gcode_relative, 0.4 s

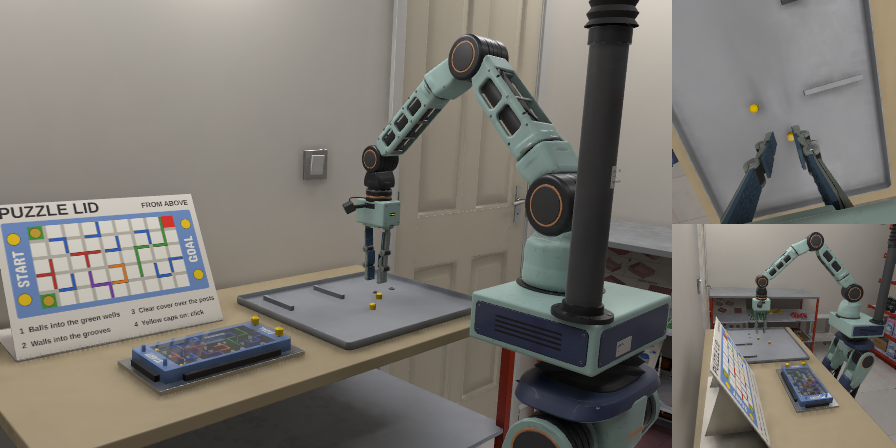R 553 -75 76, -1 0 -100, 100 -2 -1, 30. Base. Camera -516 1041 459, 73 -67 -17, -67 -74 3

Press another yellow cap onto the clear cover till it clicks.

G91 G1 X6.7 Y-20.1 Z-19.3
